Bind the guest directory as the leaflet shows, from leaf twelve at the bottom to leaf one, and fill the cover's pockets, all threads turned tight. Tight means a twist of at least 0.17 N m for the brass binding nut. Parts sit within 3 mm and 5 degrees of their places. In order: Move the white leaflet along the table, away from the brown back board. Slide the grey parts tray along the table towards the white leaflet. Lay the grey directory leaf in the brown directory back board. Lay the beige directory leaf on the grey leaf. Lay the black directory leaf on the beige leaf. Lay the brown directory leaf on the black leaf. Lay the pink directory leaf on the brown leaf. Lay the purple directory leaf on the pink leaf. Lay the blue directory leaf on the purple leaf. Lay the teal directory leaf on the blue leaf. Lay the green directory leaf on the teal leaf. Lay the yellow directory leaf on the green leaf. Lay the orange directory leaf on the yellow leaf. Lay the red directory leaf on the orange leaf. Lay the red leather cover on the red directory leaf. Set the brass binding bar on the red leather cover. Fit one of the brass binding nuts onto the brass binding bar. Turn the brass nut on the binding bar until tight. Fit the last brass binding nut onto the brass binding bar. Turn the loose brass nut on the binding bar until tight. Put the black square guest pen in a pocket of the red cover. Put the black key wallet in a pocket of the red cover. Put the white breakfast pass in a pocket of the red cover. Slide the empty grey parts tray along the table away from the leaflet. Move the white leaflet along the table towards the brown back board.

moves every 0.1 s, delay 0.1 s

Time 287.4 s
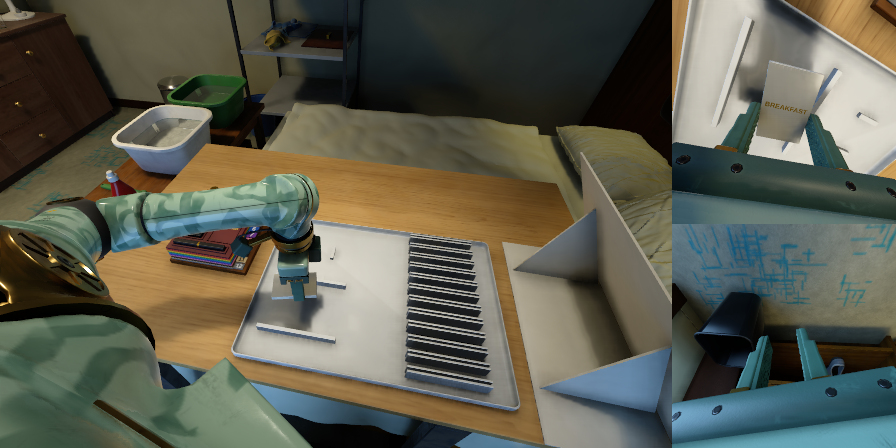C546 R580730151538591482504518598030e545609153 L481630337500600499501501600053e412578322 E539546

L462495531500544501500
L461495531500544501500
L461495531500545501500e482476494
L462494532500545501500e485479494
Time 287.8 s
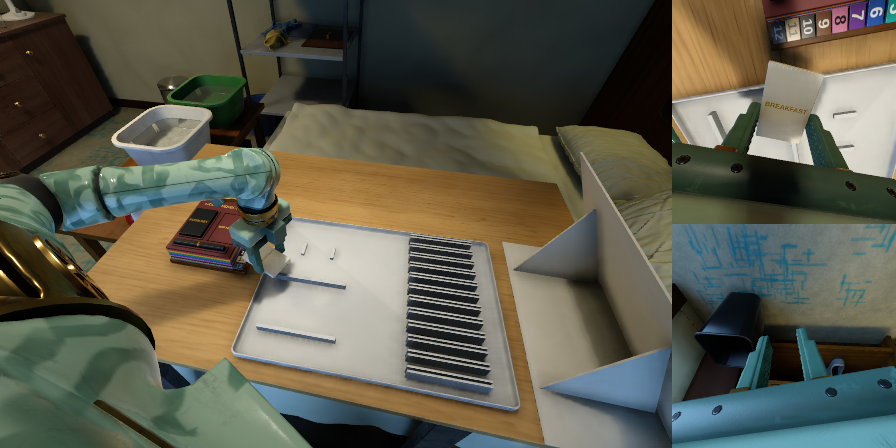C546 R580730151538591482504518598030e545609153 L464628350499600499562501579053e401567320 E539546

L461494531500545501500e488481495
L461495531501544501500
L462495531501544501500
L463495530501543502500e496506493
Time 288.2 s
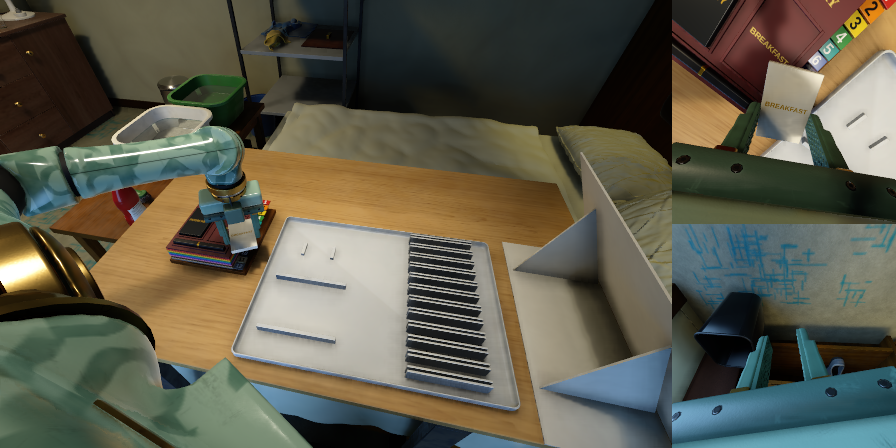C546 R580730151538591482504518598030e545609154 L446626365498600502599502517053e395558316 E539546

L471500523500534502500
L481505515500522501500
L492507508501511501500
L498507502
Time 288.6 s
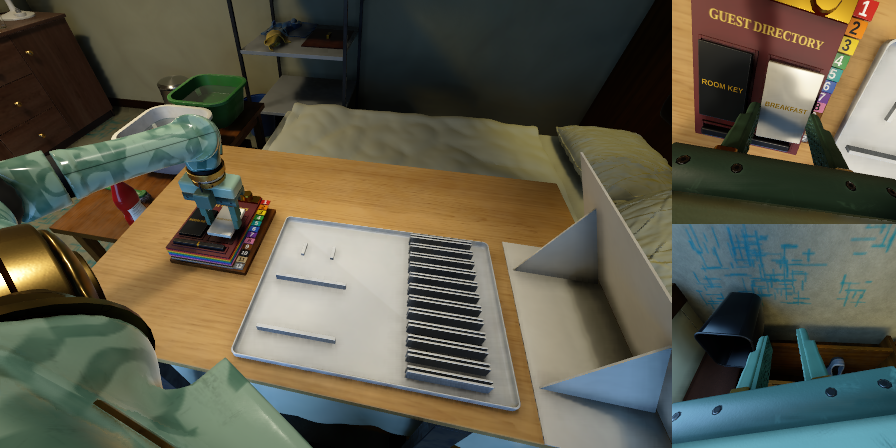C546 R580730151538591482504518598030e545609153 L437626373497600503598503482053e394561315 E539546

hold
L500501499
hold
hold
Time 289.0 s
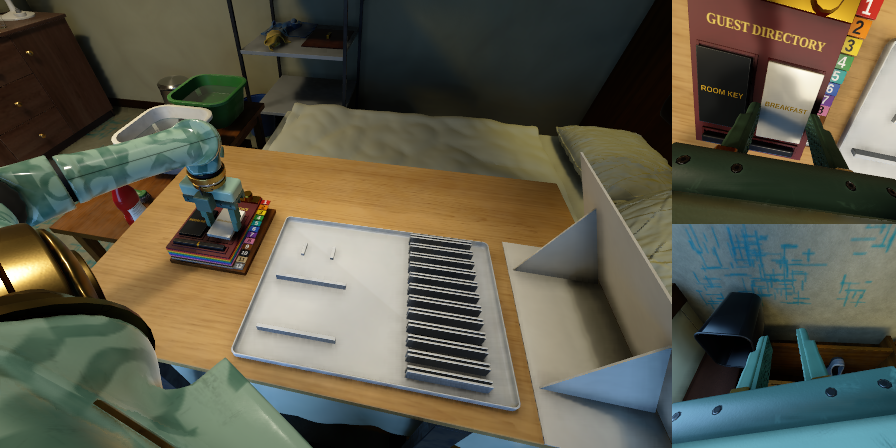C546 R580730151538591482504518598030e545609153 L437628373497600503598504481053e395563314 E539546

L500502500
L499504500
L499504500500499500500
L500503499
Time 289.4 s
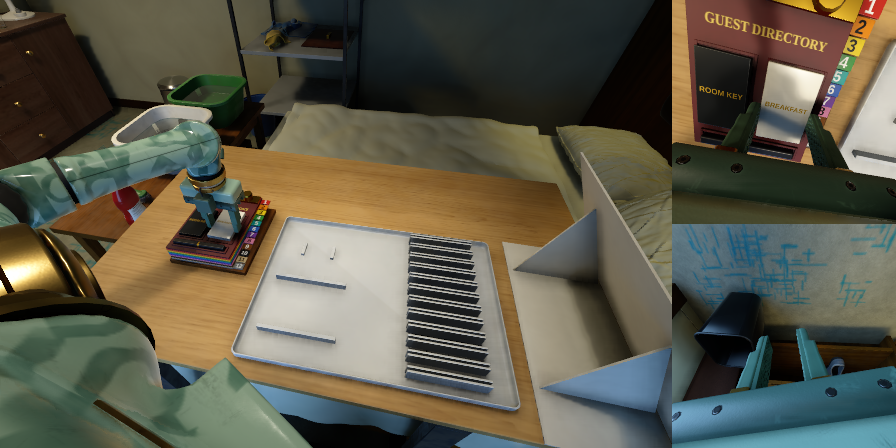C546 R580730151538591482504518598030e545609153 L437629373497600503598504481053e395563314 E539546

L502502497
L503502494
L501502497
L499501501499500500510
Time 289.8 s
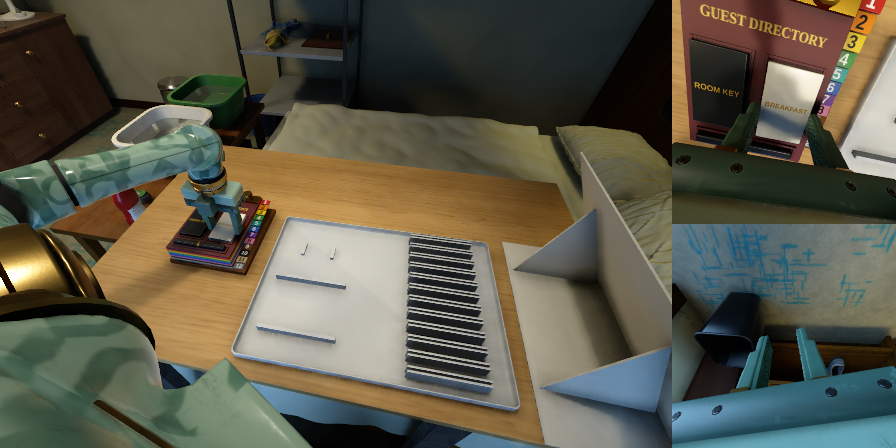C546 R580730151538591482504518598030e545609153 L438630372497600503598504482053e395564314 E539546

L499501501499500500508
hold
hold
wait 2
L500490500
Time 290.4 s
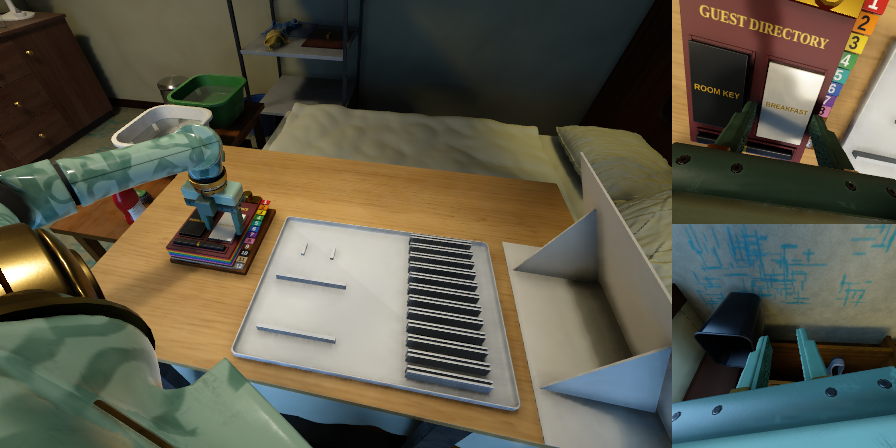C546 R580730151538591482504518598030e545609153 L437630372497600502598504482061e395564314 E539546

L502479498500499499500
L510473490499495498500
L520473480496489497500
L531482469494481496500
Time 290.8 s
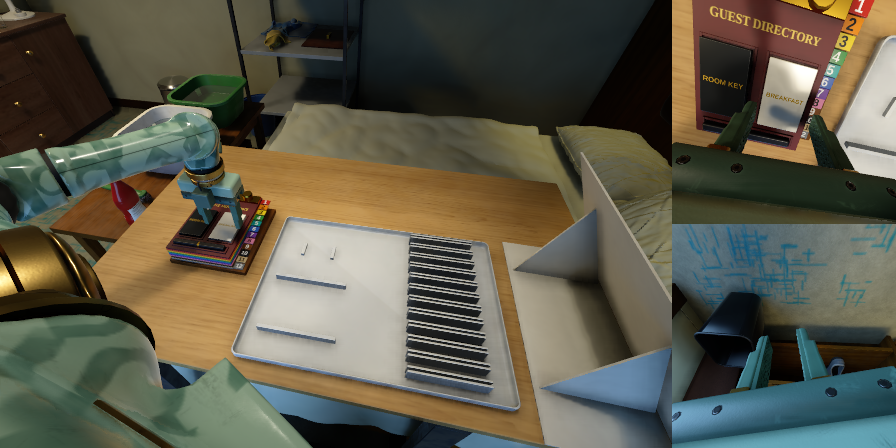C546 R580730151538591482504518598030e545609153 L439623370498600502599502485061e393560314 E539546

L540492460492476495500
L545497456491474494500
L546498455491474493463
L546497455491473493500e505489508
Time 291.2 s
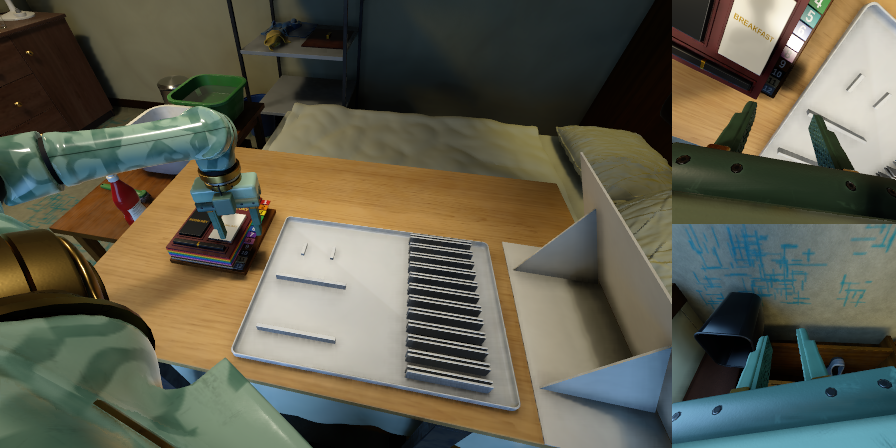C546 R580730151538591482504518598030e545609153 L457618353507599492598494521061e394552317 E539546

L546497455491473493500e506499507
L547498456492473493500e506517503
L548499457492474492500e509533500
L547501458492475492500e512541498
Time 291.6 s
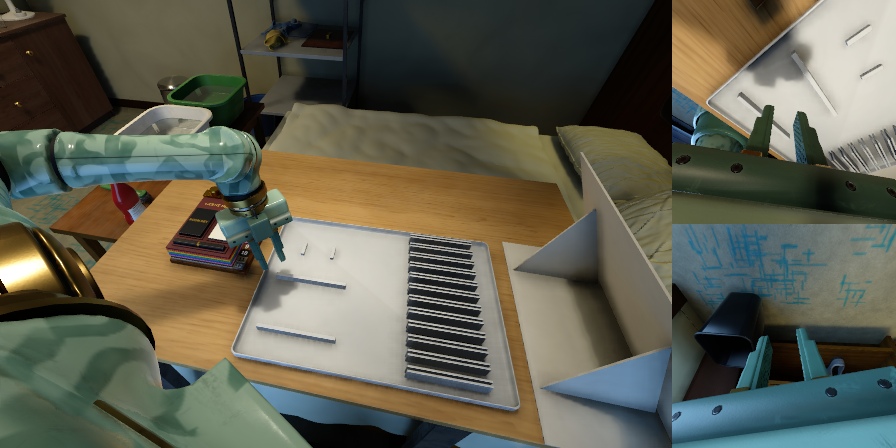C546 R580730151538591482504518598030e545609153 L474617336519597486584491554024e396553319 E539546

L545505459492477493500e516545497
L542508462493479494500e520545496
L539511465494481495500e522544493
L536513466494483495500e523544489
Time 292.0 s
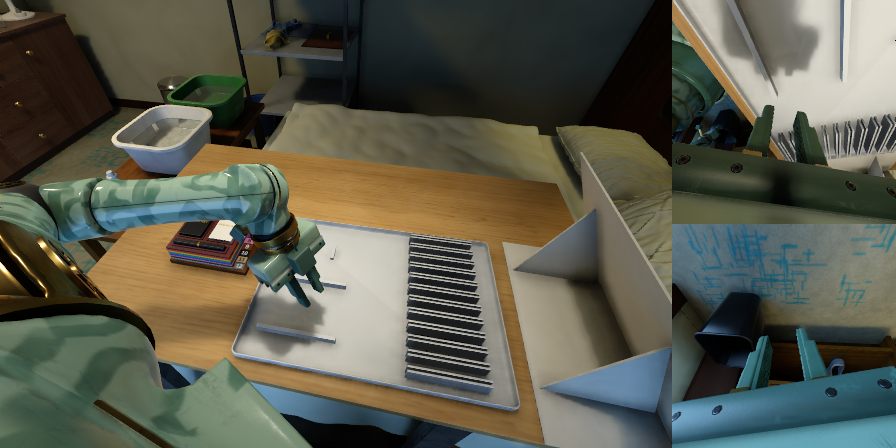C546 R580730151538591482504518598030e545609154 L495620318534593485557492582024e405576317 E539546

L536514466495484495500e524544485
L535515467495484495500e526543481
L535513468495484495500e527541477
L530512471496485496500e525536475
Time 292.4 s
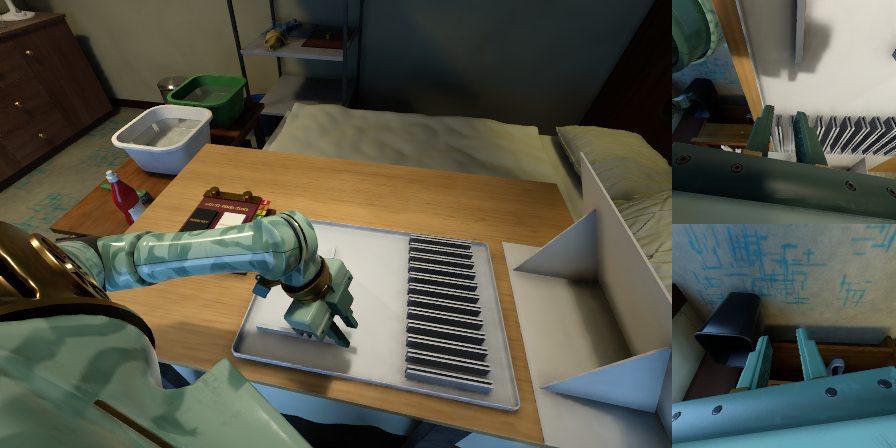C546 R580730151538591482504518598030e545609154 L508626305543589487538495592024e413590312 E539546

L525510476496487497500e521529476
L518508483497491498500
L511505490499495498500
L505502495500498499500
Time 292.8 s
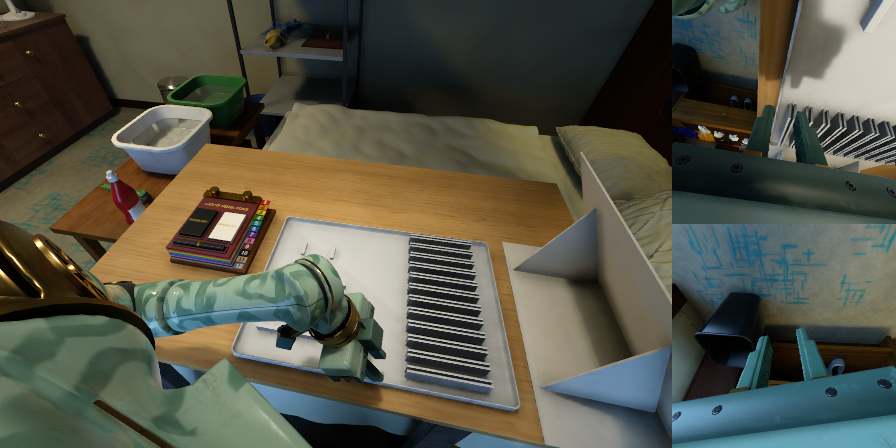C546 R580730151538591482504518598030e545609153 L519630295549587490520500598024e422603303 E539546

hold
hold
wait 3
L499500500
hold
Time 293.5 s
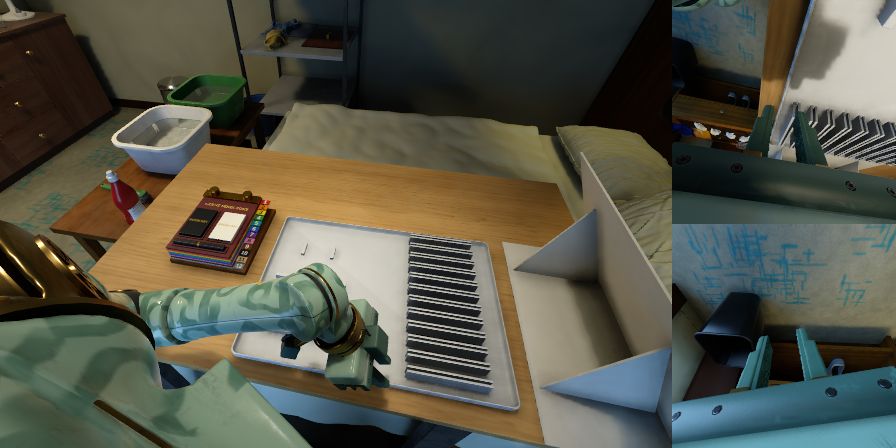C546 R580730151538591482504518598030e545609153 L520631294550586491518499598024e423604301 E539546

hold
hold
L502509499
L504518498
L504522498
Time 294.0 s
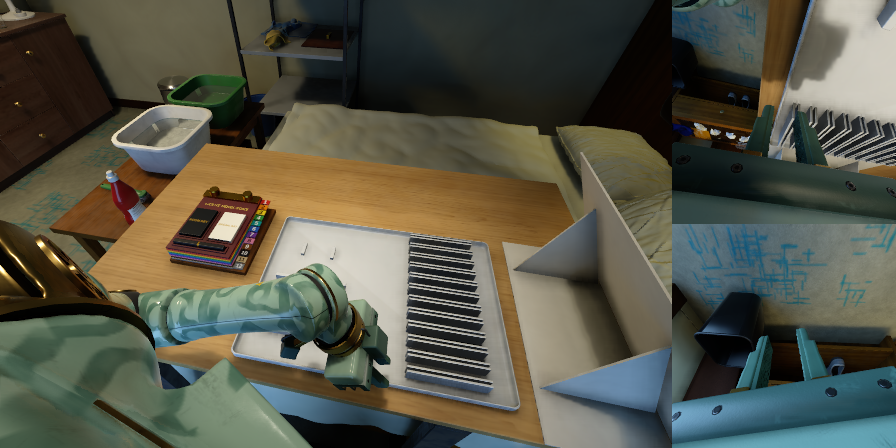C546 R580730151538591482504518598030e545609153 L521634293549586491518500598024e423605299 E539546

L504520498
L503516498
L502512498499499499476
hold
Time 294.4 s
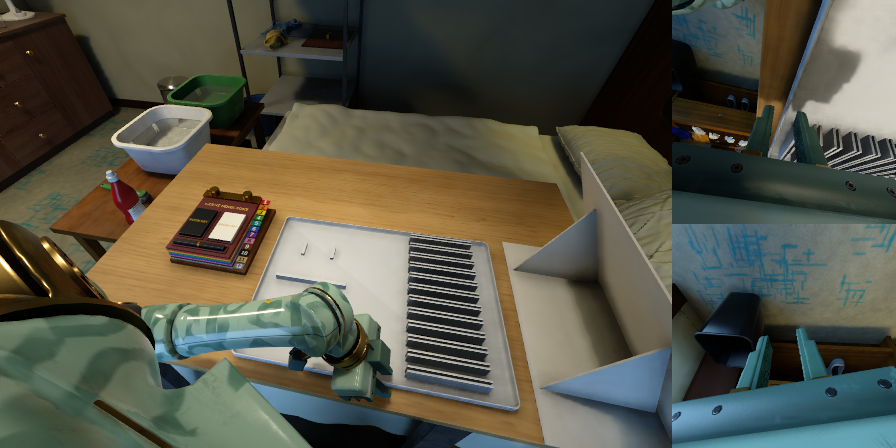C546 R580730151538591482504518598030e545609153 L522641293549586491518500598024e423606297 E539546

L500502500500500500500
hold
hold
hold
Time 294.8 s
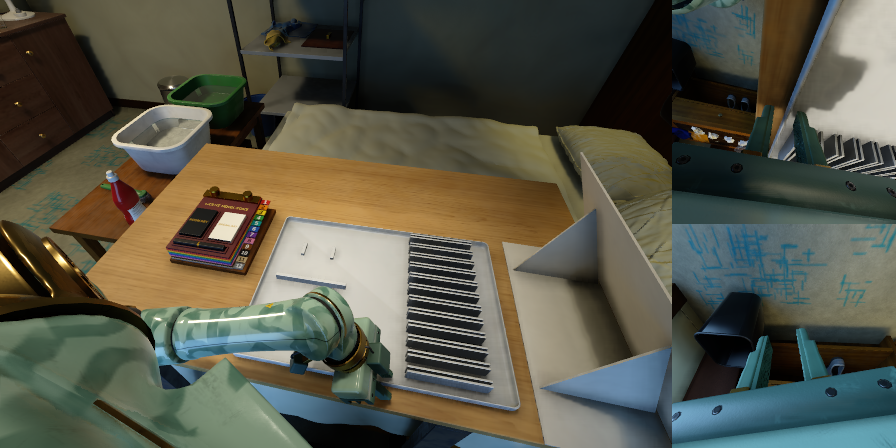C546 R580730151538591482504518598030e545609153 L522643292550586491518500598024e423607296 E539546

hold
hold
L500499500
L501499506
L502499513
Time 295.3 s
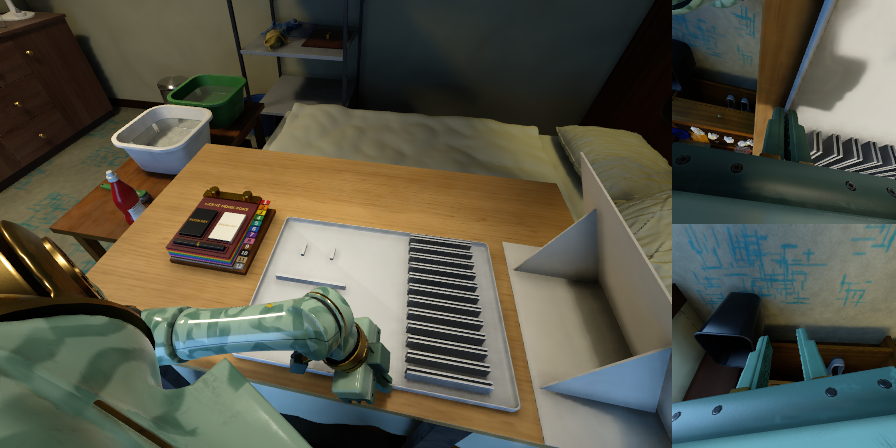C546 R580730151538591482504518598030e545609153 L522643293550586491518500598003e423606297 E539546

L504499520
L505499524
L505499525e505497509
L505500525
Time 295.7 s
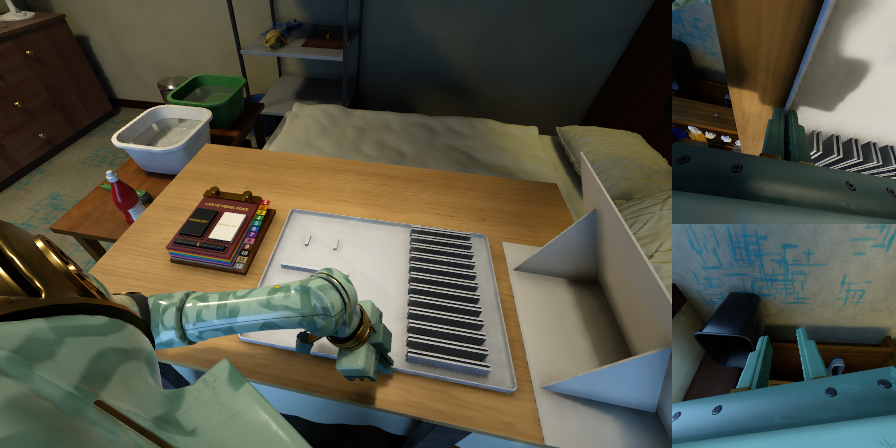C546 R580730151538591482504518598030e545609153 L524643301550586490519500598003e425605301 E539546

L505500525
L504500525
L504500526
L505500525
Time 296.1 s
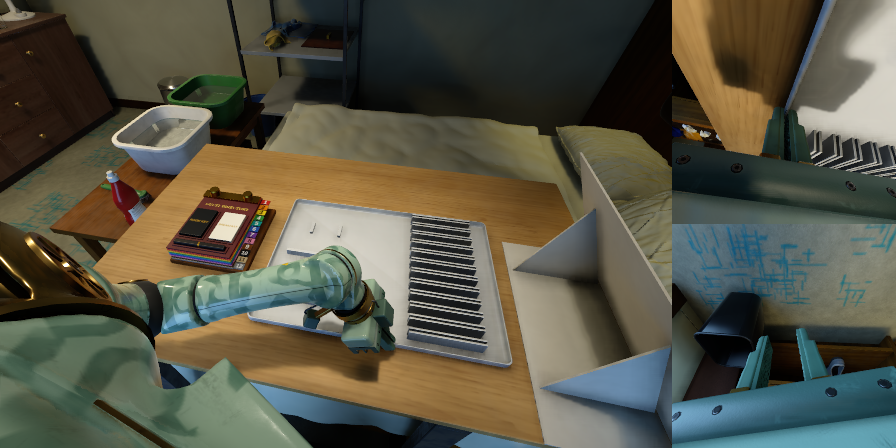C546 R580730151538591482504517598030e545609154 L526643312550586490519500598003e427604305 E539546

L504500522
L503500518
L502500513
L502500508
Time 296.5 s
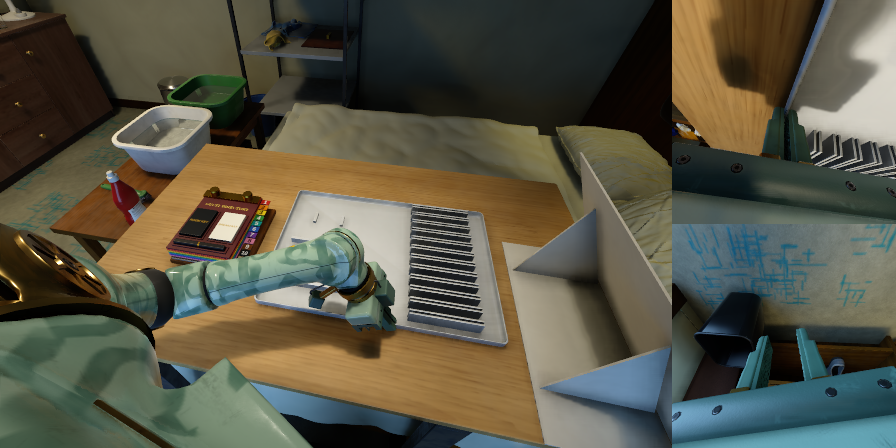C546 R580730151538591482504518598030e545609154 L528643320550586490518500598003e430602309 E539546

L501500504
L500500502
hold
hold
L500500507
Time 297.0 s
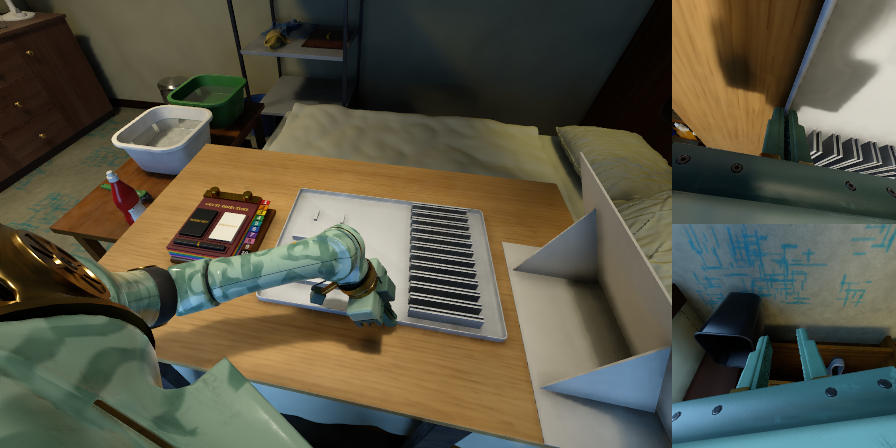C546 R580730151538591482504518598030e545609154 L528643322550586491518500598003e430602310 E539546

L501500515
L502500523
L503500526
L503500528e510498507
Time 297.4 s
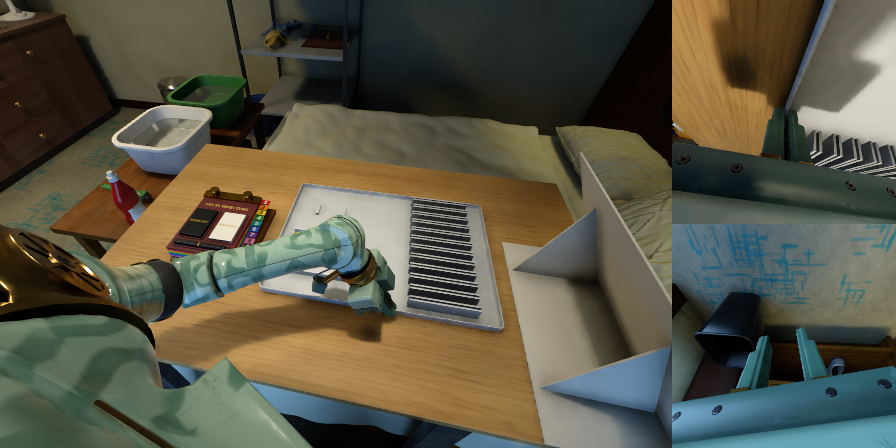C546 R580730151538591482504518598030e545609154 L529643329550586490519500598003e432601312 E539546

L503500528e511499507
L503500528
L503501529
L502501529
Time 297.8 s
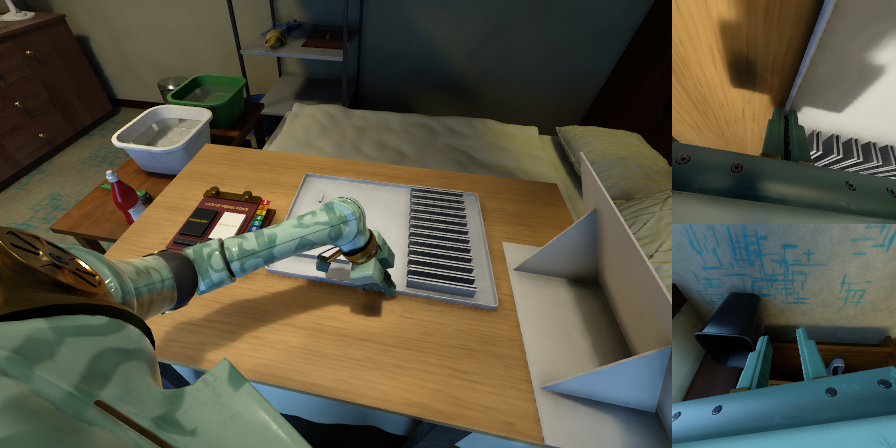C546 R580730151538591482504518598030e545609153 L531643342551586490519500598003e437599317 E539546

L502501528
L503501528
L503501528
L502501525
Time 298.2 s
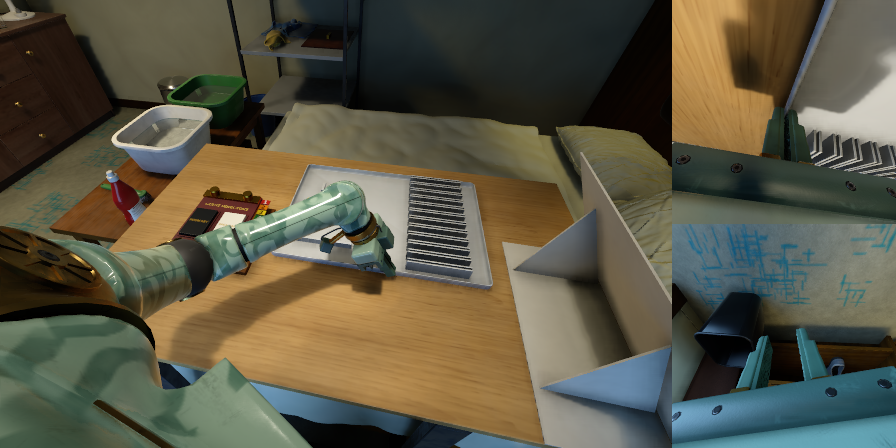C546 R580730151538591482504518598030e545609154 L532643353551585490519500598003e441597320 E539546

L501501521
L501501515
L501501510501499501521
L500501505
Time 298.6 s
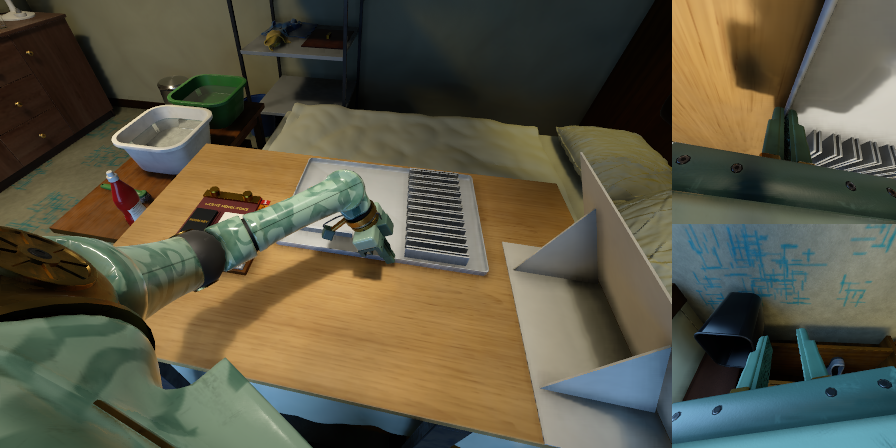C546 R580730151538591482504518598030e545609153 L533643360551586490518500598008e446595322 E539546

hold
hold
L500498500
L498491500
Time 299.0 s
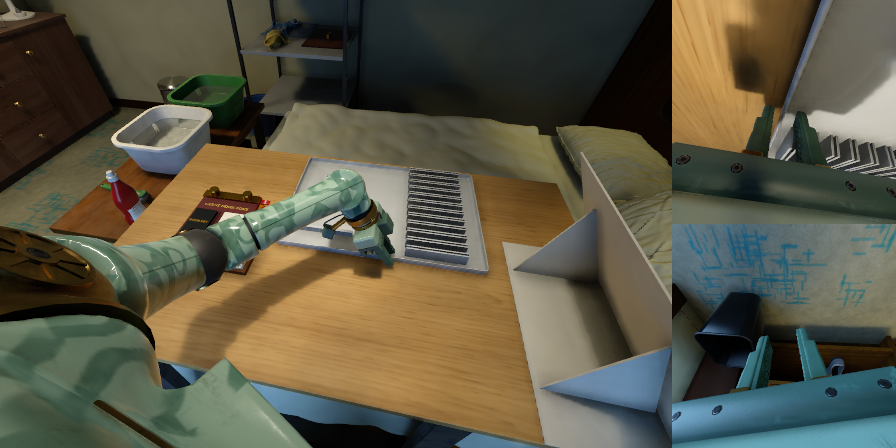C546 R580730151538591482504518598030e545609153 L533643361550586491518500598024e447595323 E539546

L496482500
L495478501
L496478501
L496483500
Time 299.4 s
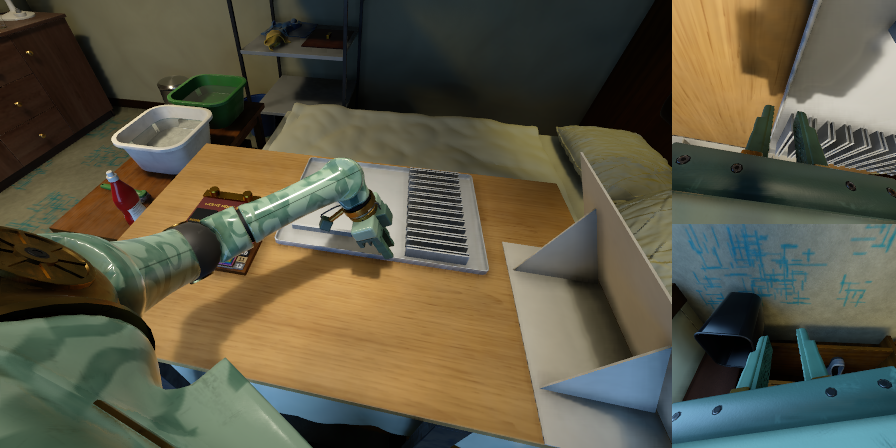C546 R580730151538591482504518598030e545609153 L531634361550586491518499598024e444592325 E539546

L497487500
hold
L500497500
hold
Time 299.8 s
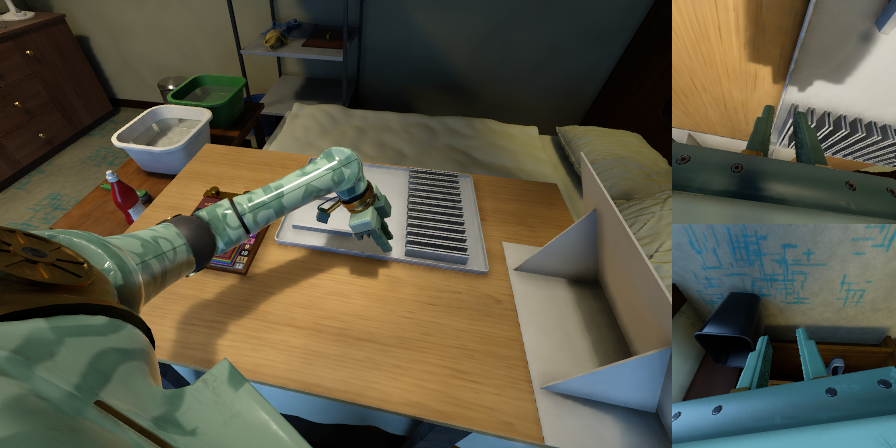C546 R580730151538591482504518598030e545609153 L530631361550586491518500598024e442591326 E539546

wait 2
R500496500e504496499 L500496500e501495500
R501490501e505490498 L500489500e499485502
R501483501e504483498 L500481499e498476502
R500478500e502478495 L499476499e498471502
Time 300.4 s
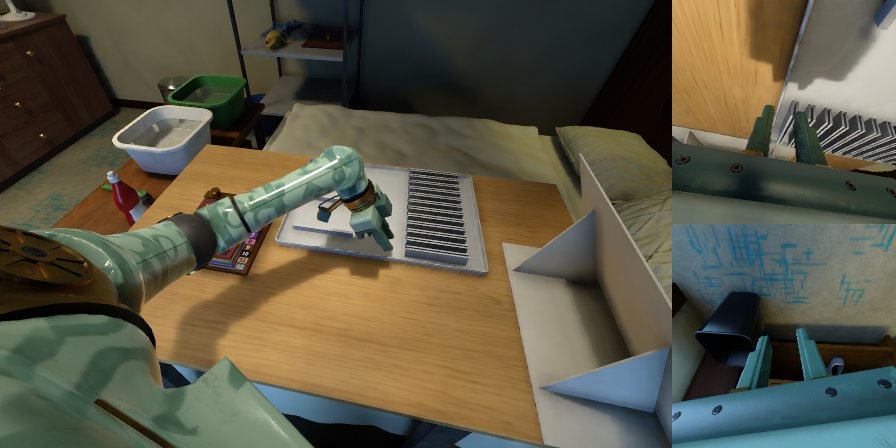C546 R580730152538591482504517598030e546609153 L531631362550586491518500598024e443590327 E539546

R500473499e501474489 L499472500e498469503
R500474499e501475489 L500474500e499471502
R501477500e501478494 L500477500e500475500
R500479500e501480497 L500479500e501476499
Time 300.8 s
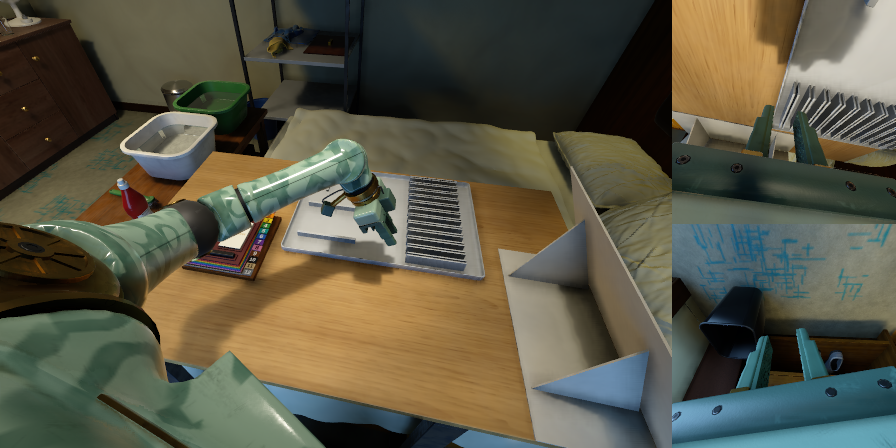C546 R583728155539591482504517598030e549608152 L533629364550586491518500598024e444587330 E539546

R500479500e501480498 L500480500e501476499
R500480499e501480498 L500480499e501476498
R500480499e501480499 L500480499e501477498
R500479500e500480499 L500480500e501477498
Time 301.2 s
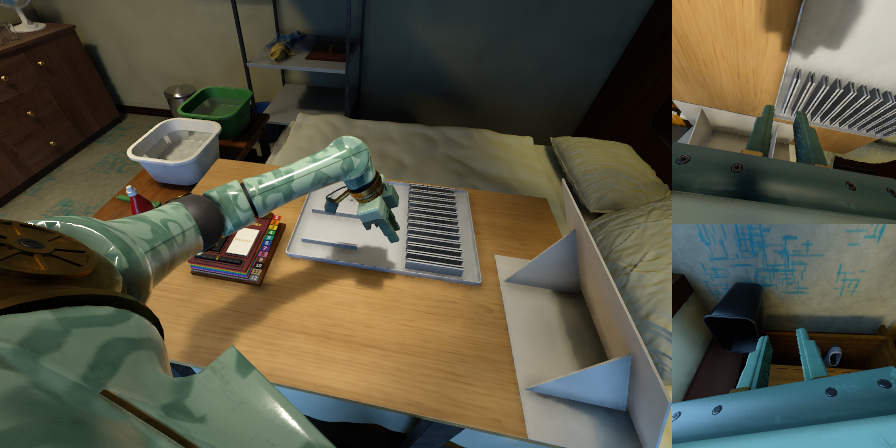C546 R584728157538591483504517598030e551608153 L534629367550586491518500598024e446585332 E539546

R499479500e500480499 L500480500e501476499
R499479499e501479498 L499480500e501476499
R500480499e501480500 L499480500e501477499
R499484499e501483505 L500484500e502478498
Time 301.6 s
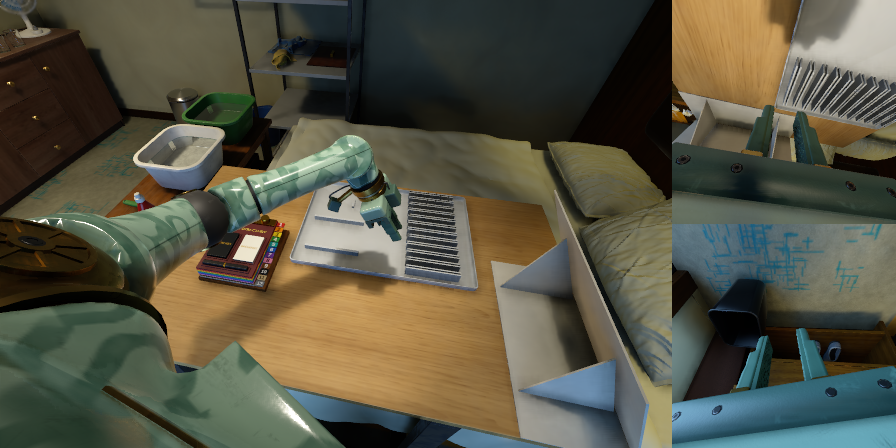C546 R586728158538591482504517598030e553607154 L536630369550586491518500598024e448583333 E539546

R499490500e501489507 L500490500e502484498
L500497500
hold
hold
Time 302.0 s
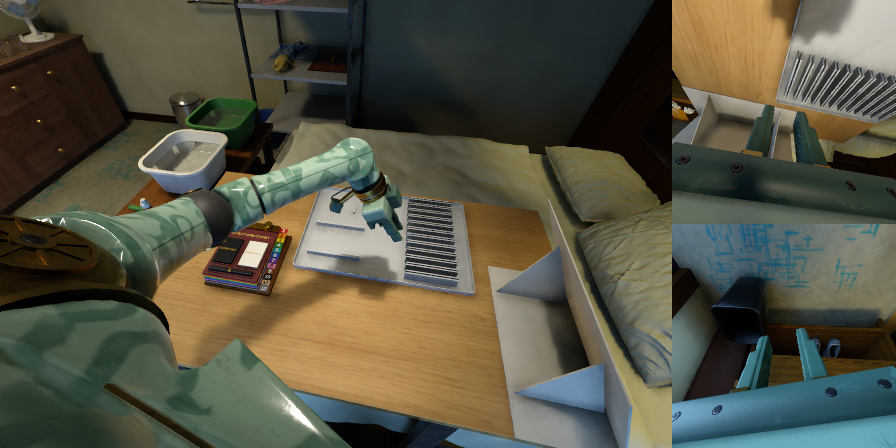C546 R586730159538591483504517598030e554610157 L537632369550586491518500598024e449585333 E539546

R500499499
hold
L503496498499498500526
L512491493497492499500
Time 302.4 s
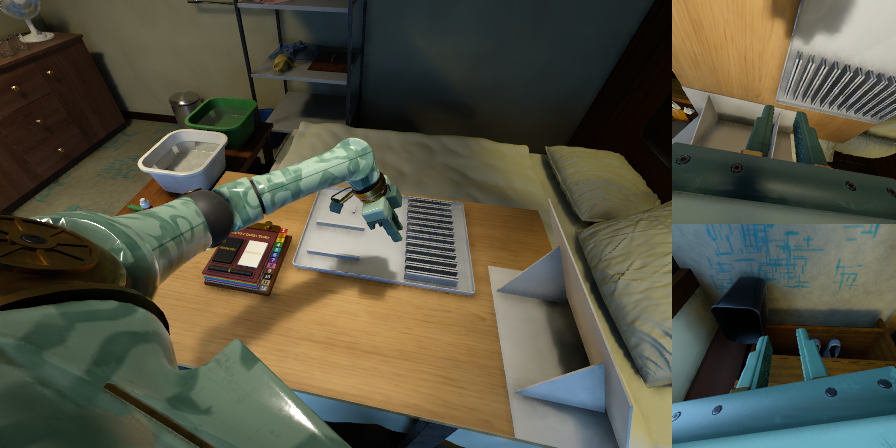C546 R586730159538591482504517598030e554609157 L537632369550586491518500598024e449584333 E539546

L522485487495486499500
L530478482493481498500
L535474479491477497500
L537474478491476497500
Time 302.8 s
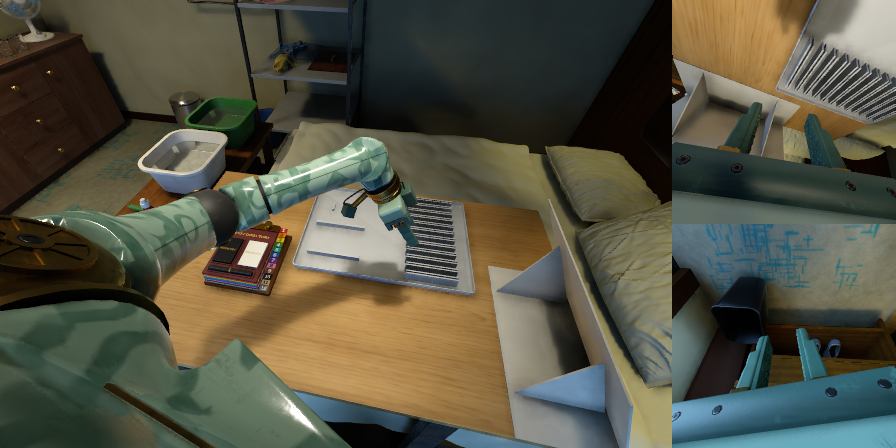C546 R586730159538591482504517598030e554609157 L545626365553585495499506600050e452584334 E539546

L538474478491476496500
L537475478491476496500
L537476478491476497500
L537479478490476497500
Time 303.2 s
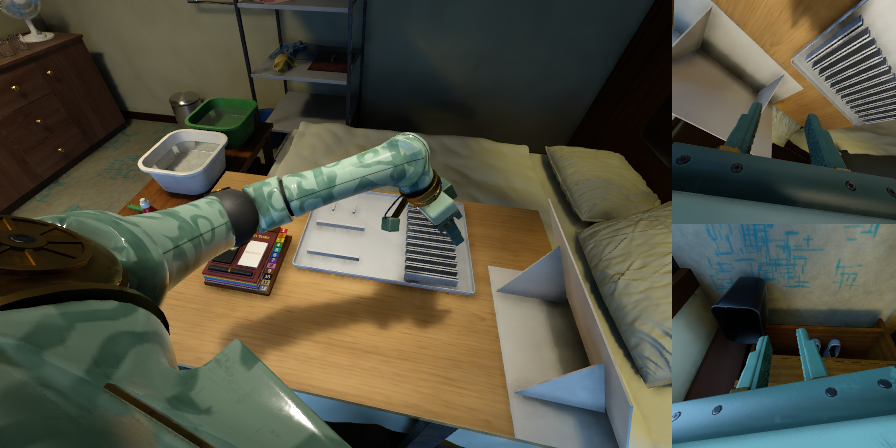C546 R586730159538591482504517598030e554609157 L563614354558581505462522590050e464584333 E539546

L538483478491476497500
L538488477491476497500
L538492477491476496500
L538496477492477496500
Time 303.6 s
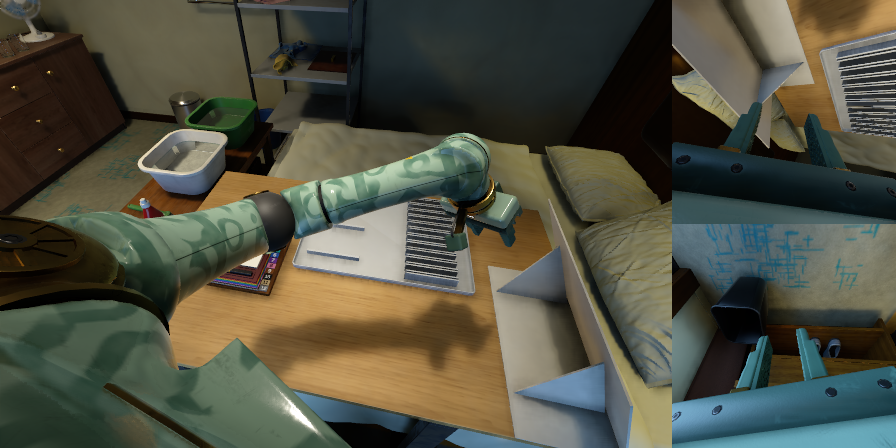C546 R586730159538591482504517598030e554609157 L579608344558580514435535567050e480584329 E539546

L538500477492478497500
L538503477492479497500
L536505478493480497500
L531505480494482497500
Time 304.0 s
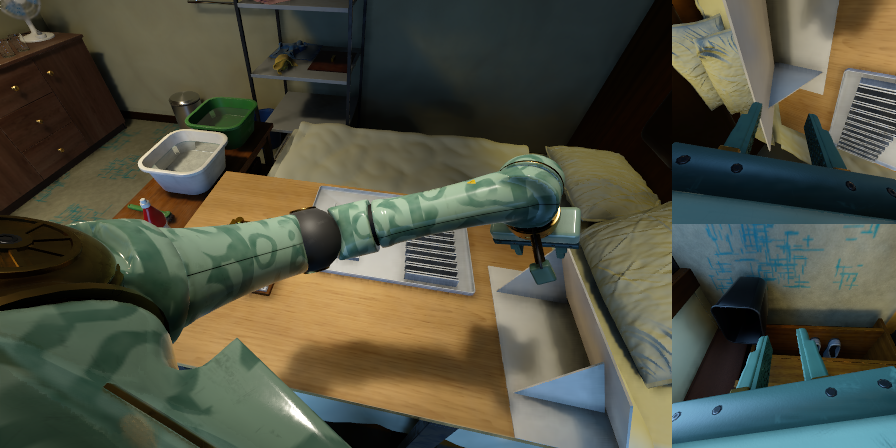C546 R586730159538591482504517598030e554609157 L594608336556580521421544542050e493584321 E539546

L524504484495485498500
L516502489496490498500
L509501494498494499500
L504501498
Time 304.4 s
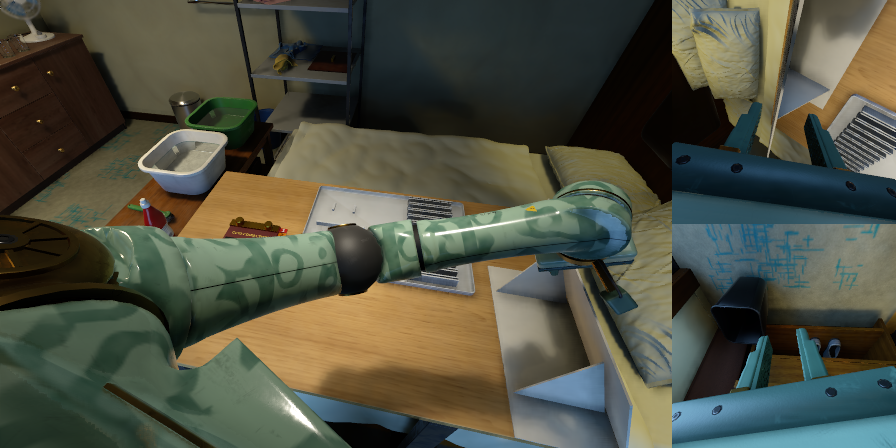C546 R586730159538591482504517598030e554609157 L605610329553580527415549519050e505582311 E539546

hold
hold
hold
L505508503500500500480
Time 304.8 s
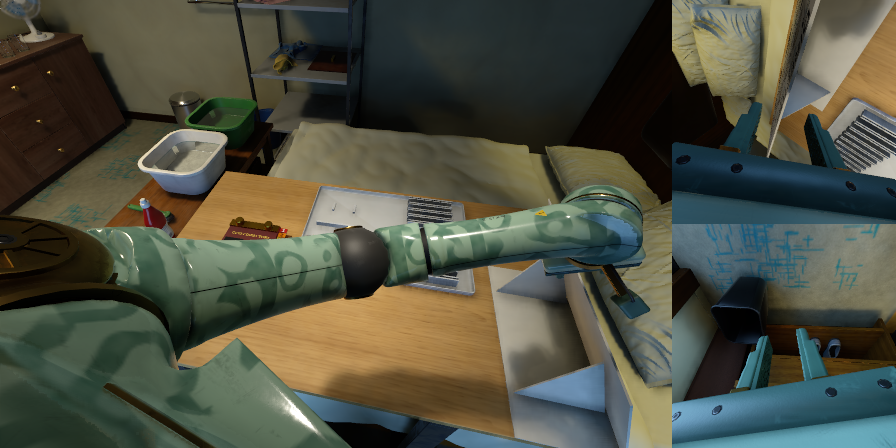C546 R586730159538591482504517598030e554609157 L606610328552580528415549518050e506581311 E539546

L511516505499500500500
L514519506
L513518505
L510515504
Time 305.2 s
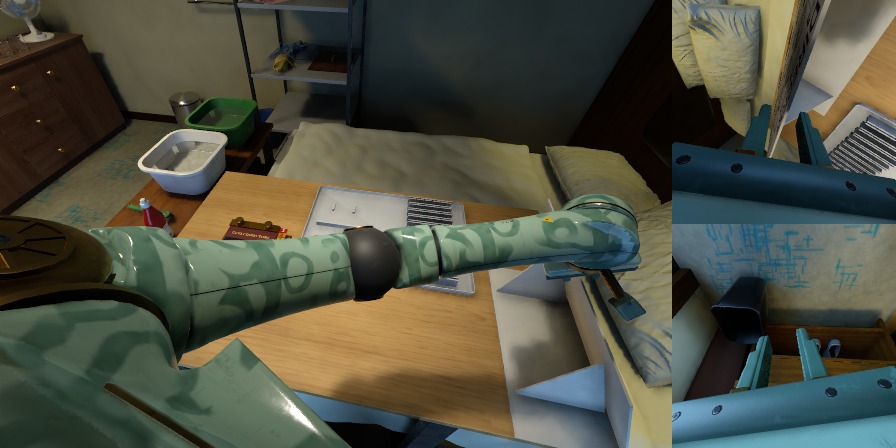C546 R586730159538591482504517598030e554609157 L610617331552581527415549517030e509579309 E539546

L507510503500501499470
L504505502
L501502500499500500500
hold
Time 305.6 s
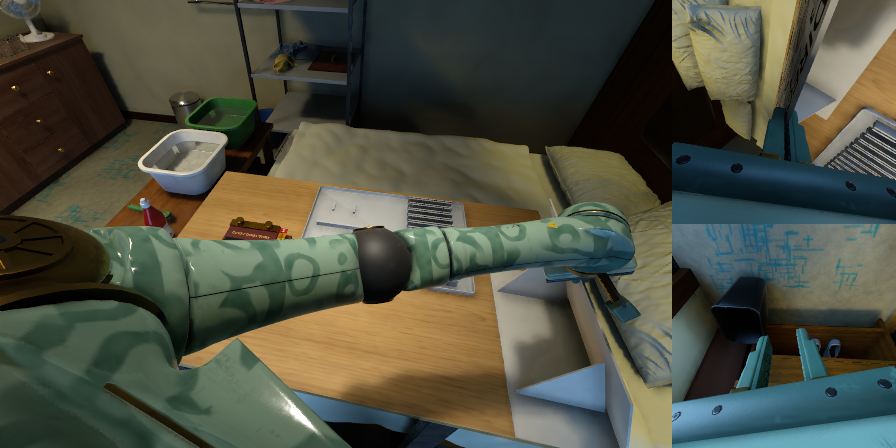C546 R586730159538591482504517598030e554609157 L613620332553580526415550518002e512577307 E539546

L500500500
L500495500
L500489500
L500484500
L500483500
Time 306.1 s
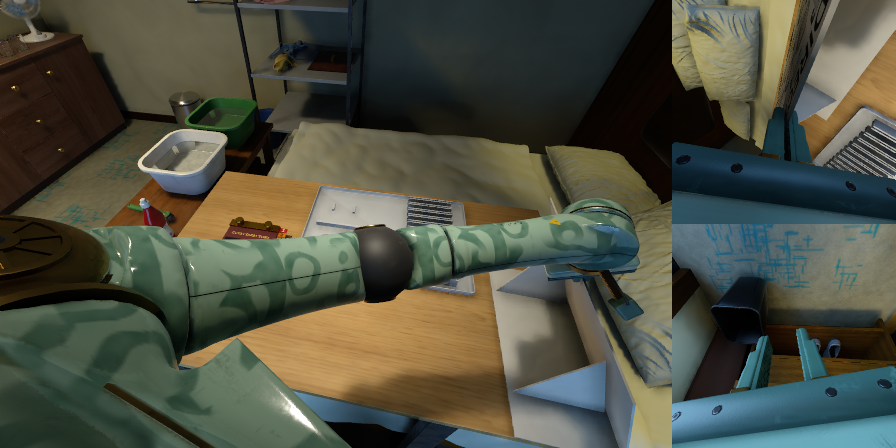C546 R586730159538591482504517598030e554609157 L613618332552581526415549518003e512576307 E539546

L500485500
L500489500
L500494500
hold
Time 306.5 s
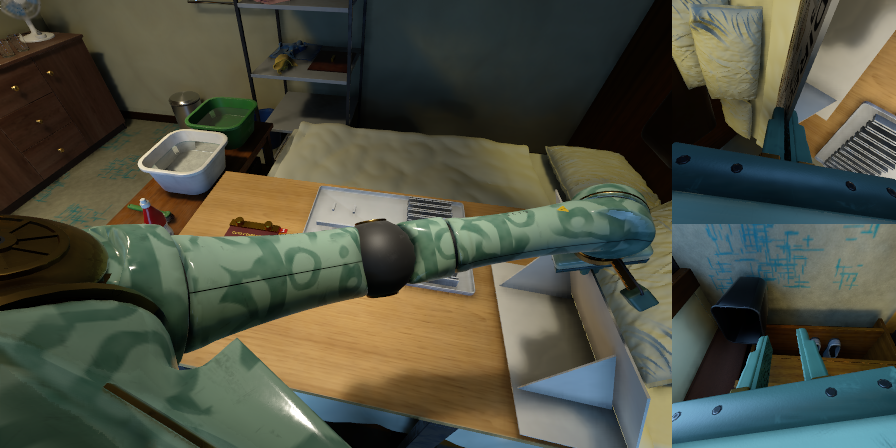C546 R586730159538591482504517598030e554609157 L613613332552581526415549518003e513575308 E539546

hold
L499499499500500499500
hold
L500499500
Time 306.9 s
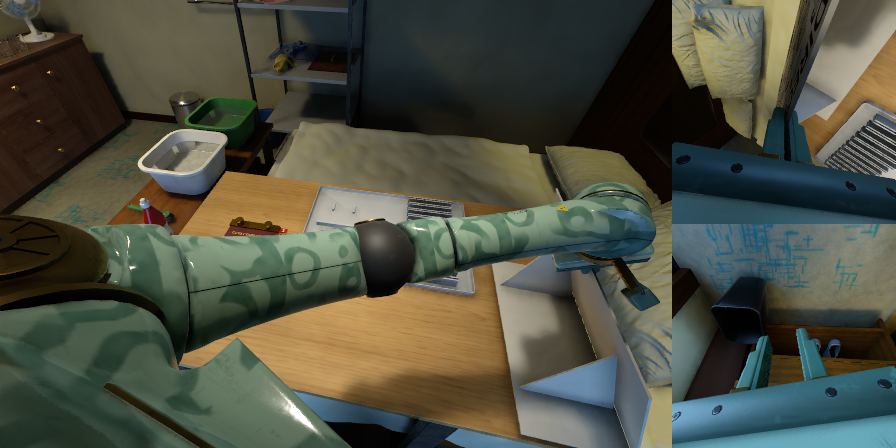C546 R586730159538591482504517598030e554609157 L613613332552581526415549517003e512575308 E539546

hold
hold
hold
hold
L494500488500505499500
